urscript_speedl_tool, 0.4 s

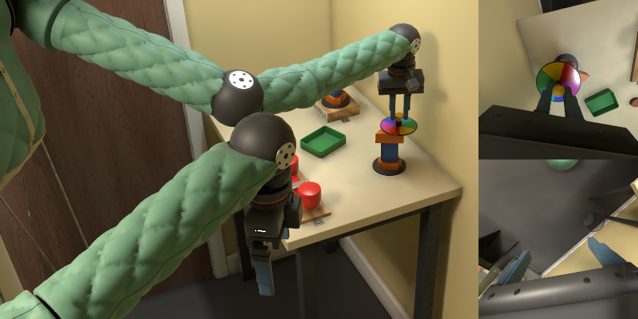R -22 686 707, 0 100 0, 24 0 97, 110. L 320 915 1440, 0 100 0, -100 0 9, 22. Base. Camera 1072, -6 57 82, 99 11 0

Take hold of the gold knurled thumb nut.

speedl(in_tool([0.000, 0.000, 0.000, 0.00, 0.00, 0.00]), a=5) # right
rq_move(0) # right
speedl(in_tool([-0.001, -0.002, 0.001, -0.01, -0.01, 2.10]), a=5) # left
rq_move(255) # left
set_base([0.000, 0.000, 0.000])
